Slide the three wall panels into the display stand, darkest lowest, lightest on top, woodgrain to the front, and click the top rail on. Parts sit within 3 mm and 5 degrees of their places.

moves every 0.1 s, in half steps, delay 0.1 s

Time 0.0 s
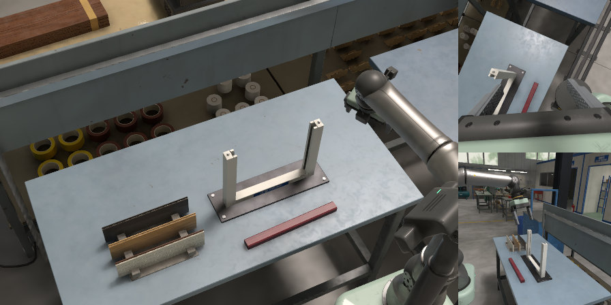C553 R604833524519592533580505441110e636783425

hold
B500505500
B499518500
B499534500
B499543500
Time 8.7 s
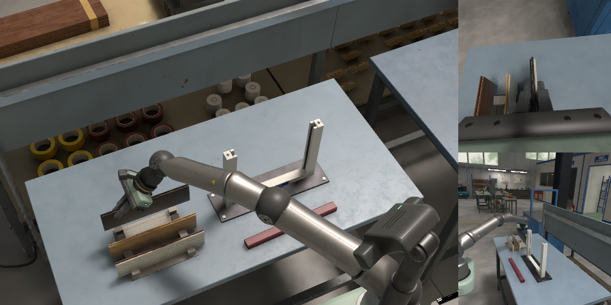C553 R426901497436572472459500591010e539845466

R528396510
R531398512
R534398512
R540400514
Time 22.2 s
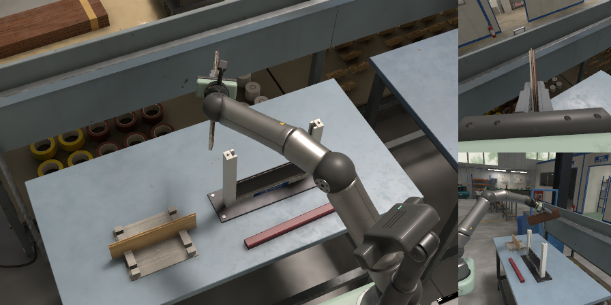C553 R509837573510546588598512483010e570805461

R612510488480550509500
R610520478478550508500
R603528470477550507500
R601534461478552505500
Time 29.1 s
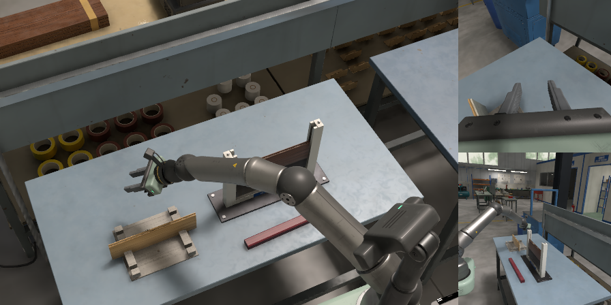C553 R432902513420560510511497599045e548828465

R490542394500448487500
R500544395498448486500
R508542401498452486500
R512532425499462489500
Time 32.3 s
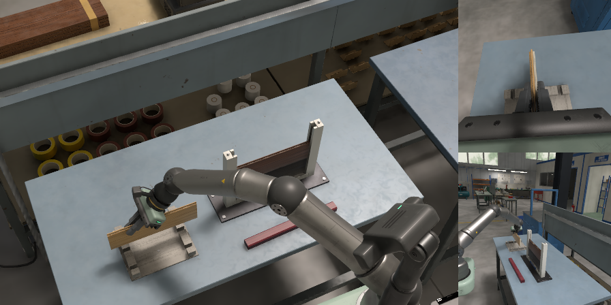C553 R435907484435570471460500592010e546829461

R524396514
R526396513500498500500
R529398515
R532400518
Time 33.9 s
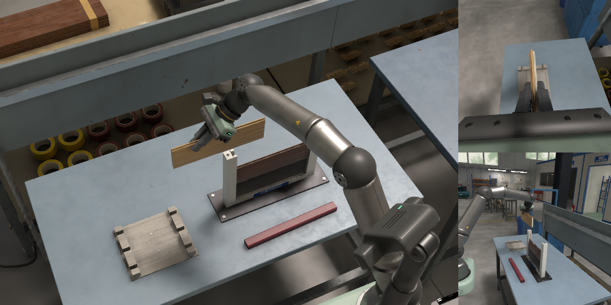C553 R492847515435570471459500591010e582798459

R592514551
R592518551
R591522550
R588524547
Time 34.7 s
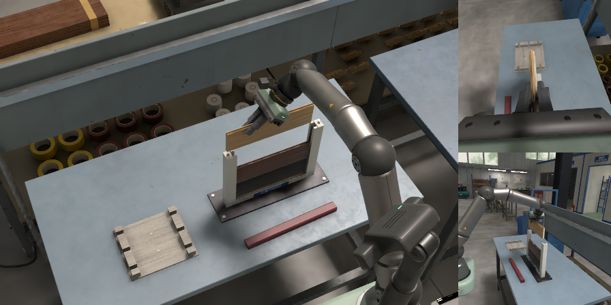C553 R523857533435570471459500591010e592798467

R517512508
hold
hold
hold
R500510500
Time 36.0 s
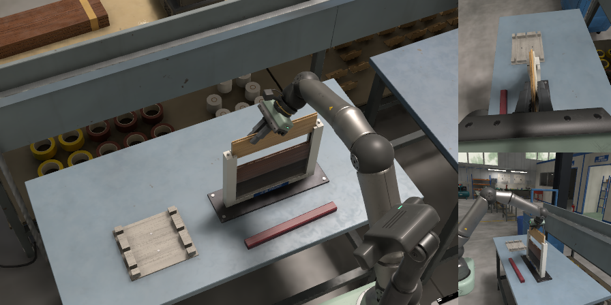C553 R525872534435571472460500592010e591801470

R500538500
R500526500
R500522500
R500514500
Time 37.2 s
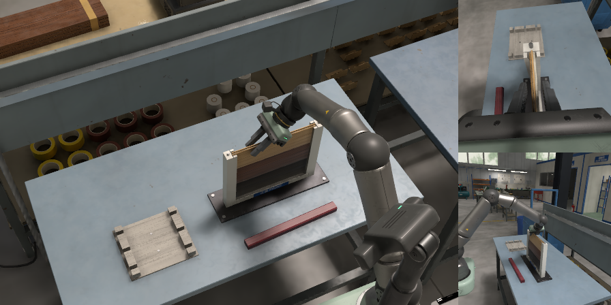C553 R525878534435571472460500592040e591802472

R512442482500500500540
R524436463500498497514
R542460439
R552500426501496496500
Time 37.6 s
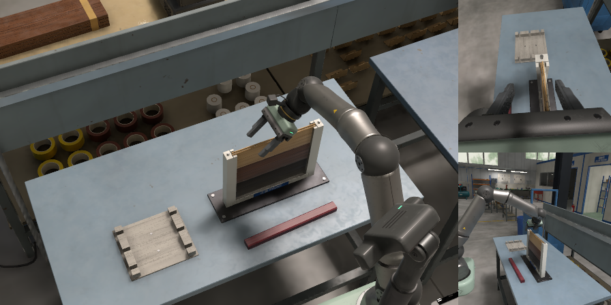C553 R530868526436572472459500591070e596795462

R548544434
R537580448501498498500
R528598459500498497500
R524600463500498497500
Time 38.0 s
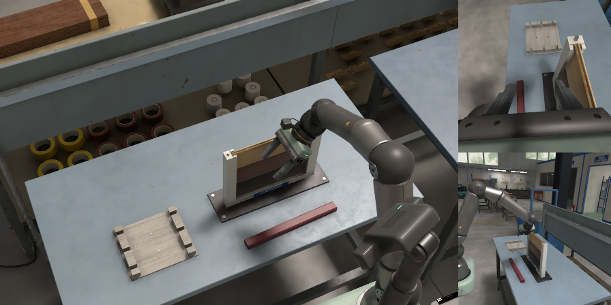C553 R540886512438573471458500591070e599792457

R522602469
R521602471501498498500
R520604472503498497500
R520604472
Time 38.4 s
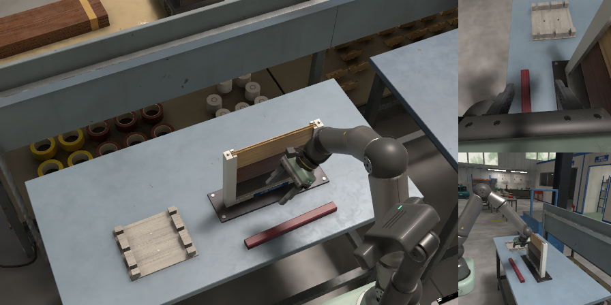C553 R544906507439574471457500590070e597796465

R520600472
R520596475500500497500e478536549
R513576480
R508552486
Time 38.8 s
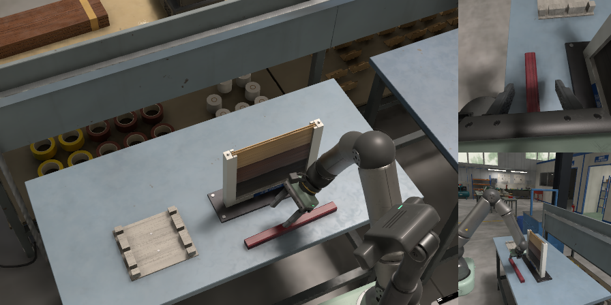C553 R548926501440574471457500590070e593804475

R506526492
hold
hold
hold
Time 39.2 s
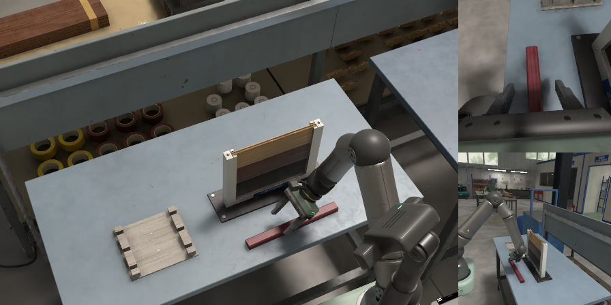C553 R548930500440575471457500590070e592805477

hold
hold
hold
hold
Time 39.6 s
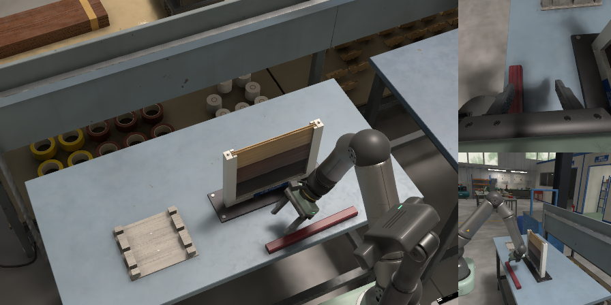C553 R548930500440575471457500590070e592805477

R517500495
R536500490
R555500485501500498500
R565500483
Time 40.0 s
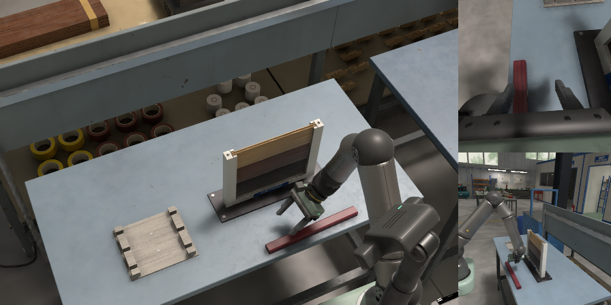C553 R556930498441575471457500590070e596804477

R557500487
R539502490
R518502494
hold
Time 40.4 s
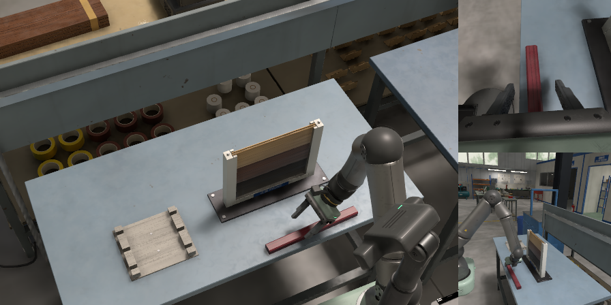C553 R565930496441575472457500590070e599803477

R501500498
hold
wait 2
R500514500500498500500
R500528500
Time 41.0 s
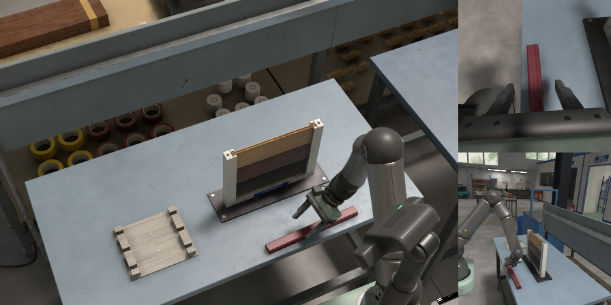C553 R565930496441575471456500590070e599804478

R500538503
R500542500
R500538500
R500526500
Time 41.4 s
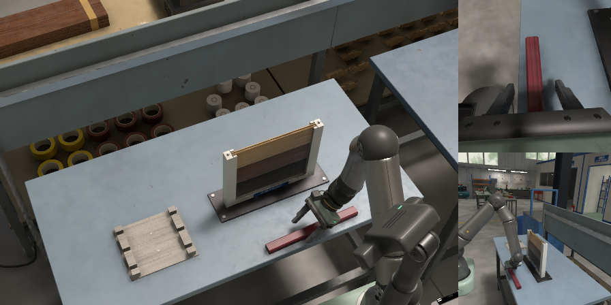C553 R565940496441575471456500590070e598810485

R500512500
R500504500
hold
R500500500500500500460
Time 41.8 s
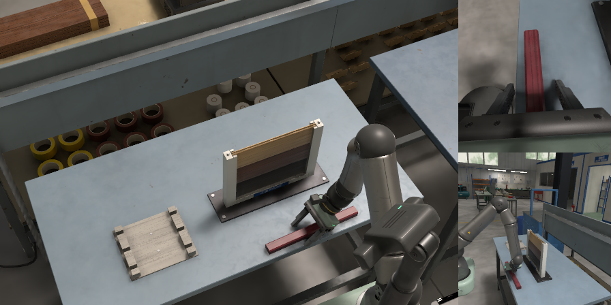C553 R565941496441575471456500590070e598811486

R500500500500500500460
R500500500500500500460
R500500500500500500469
hold
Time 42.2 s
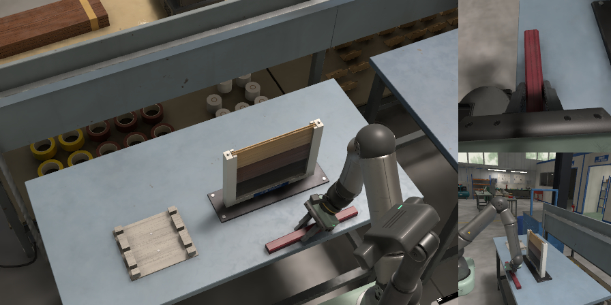C553 R565941496441575471456500590030e598811486

hold
R500478500
R499456502
R494432508
R487416516
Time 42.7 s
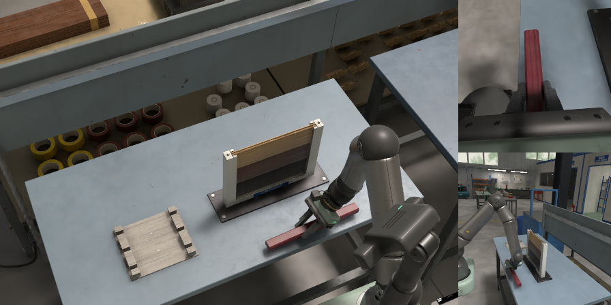C553 R564930497441575471456500590030e599805479

R484408520500500500500
R481406526
R476406530
R475406531
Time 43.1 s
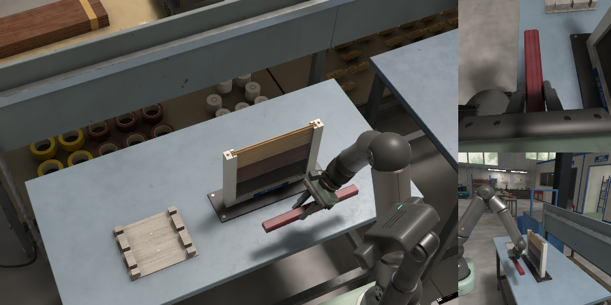C553 R560911502441575471456500590030e601795465

R472408534500502500500
R470410537
R467414541
R465418546
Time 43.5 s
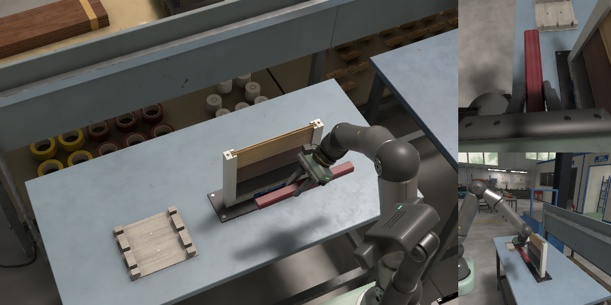C553 R554891511441576472457500590030e603791457

R460422553
R455426556499502502500
R451434558
R450440562502502501500e472520529
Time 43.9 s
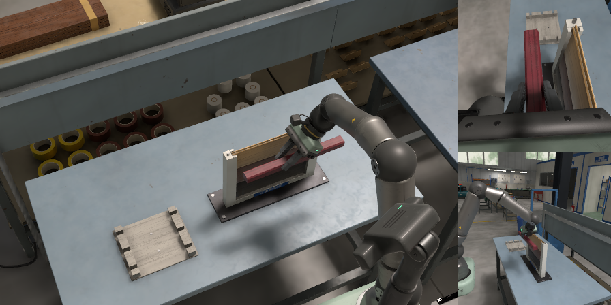C553 R542873525441575472458501591030e600793460

R449450567502502501500
R449466564
R462494547
R479514526
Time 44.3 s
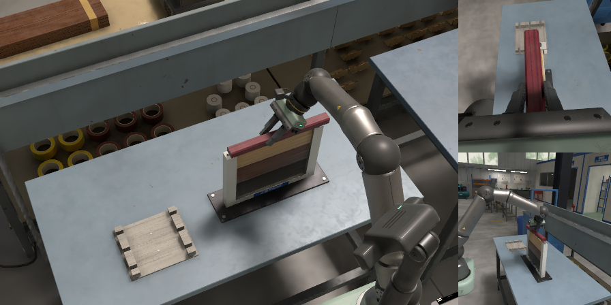C553 R533868536440575472458500591030e593799468

R491514511
R499504504500502500500
hold
hold
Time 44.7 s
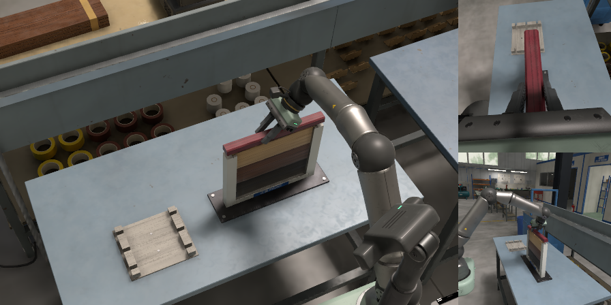C553 R532869537440575473459500591030e593800470

hold
hold
R500510500
R501518498
R500520500
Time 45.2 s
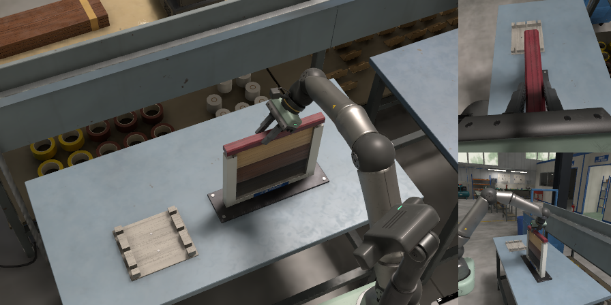C553 R532872537440575473459500591030e593801470

R500516500
hold
R500502500
R500502500500500500500
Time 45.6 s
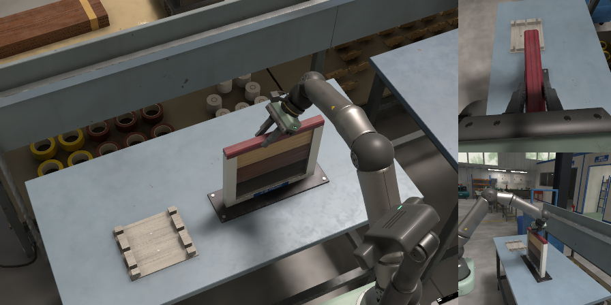C553 R532873537440575473459500591030e592801471

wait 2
R500510500
R500516500
R500524500
R500528500
R500528500
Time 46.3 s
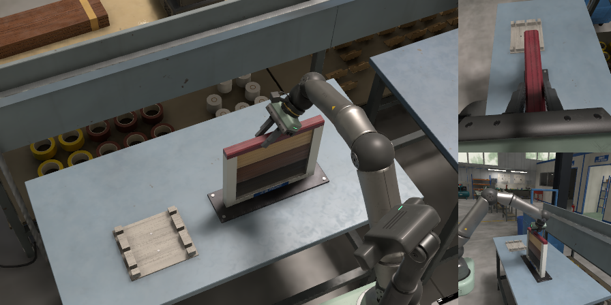C553 R532874537439574473459499591030e592801471

R500526500
R500518500
R500508500
R500502500
R500496500
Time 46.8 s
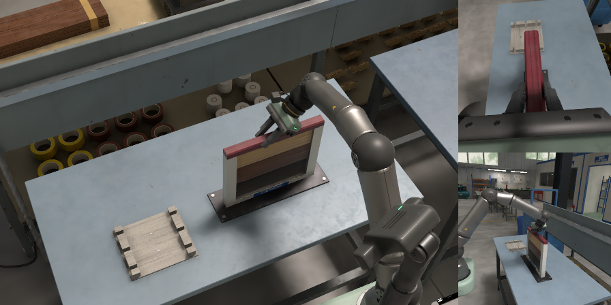C553 R532874537439574473459499591030e593801471

hold
R500494500
hold
hold
R500498500501500498516
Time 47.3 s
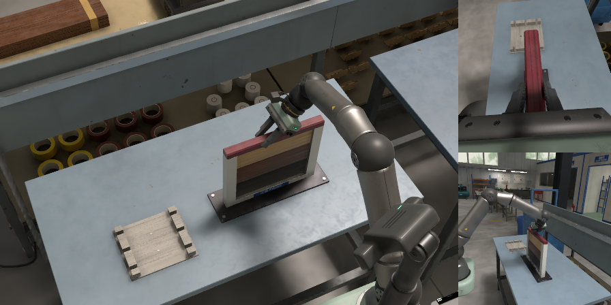C553 R532874537440575473459500591030e592801471

hold
hold
R500498500498500499524
R500486500
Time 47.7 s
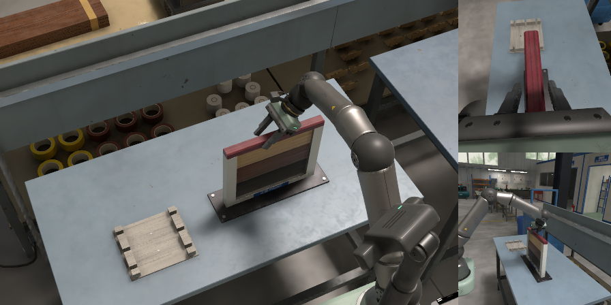C553 R532873537440575473459500591070e592801471

R504470501
R515450504
R525434510
R536434516
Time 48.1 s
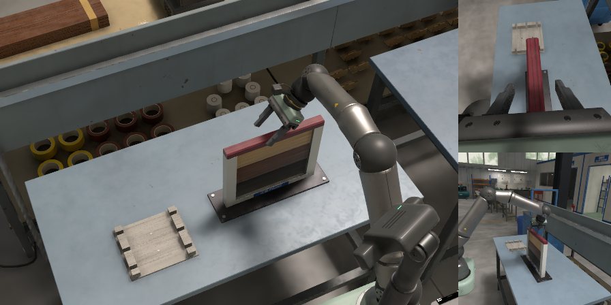C553 R535862538440575473459500591070e594799469

R539442519
R532456515
R521472509
R509488505
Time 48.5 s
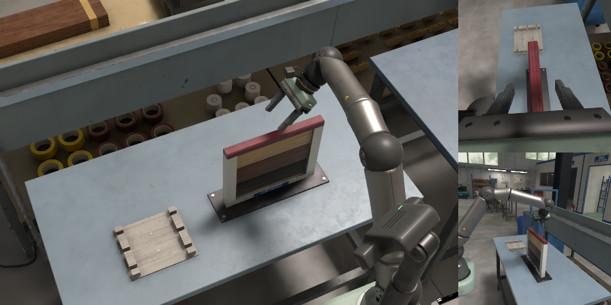C553 R542852541440575473459500591070e597799470

hold
hold
R500500500
hold
